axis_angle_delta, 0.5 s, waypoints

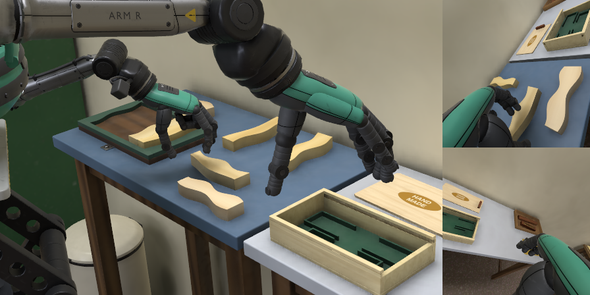R 413 -420 270, 0 0 -100, 100 0 0, 96, tips 15 -12 123, 21 106 124, 4 106 125, -13 107 122, -28 104 102. L 382 157 66, 10 -3 -99, -97 22 -11, 49, tips 15 -15 124, 24 -79 125, 6 -79 125, -10 -40 66, -21 -39 60. Base. Camera 132 -1086 638, 22 88 -41, 96 -28 -8

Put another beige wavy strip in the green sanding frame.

right position: 0.0 0.0 -0.1; rotation: 0.97 0.19 0.18 0.1
left position: 0.9 -11.2 -1.8; rotation: 0.03 0.15 0.99 28.3; gripper: 4.9; thumb: 0.0 0.0 0.0; index: 0.0 0.1 0.0; middle: 0.0 0.0 0.0; ring: 0.0 0.0 0.0; little: 0.0 0.0 0.0
base: 0.0 0.0 0.0
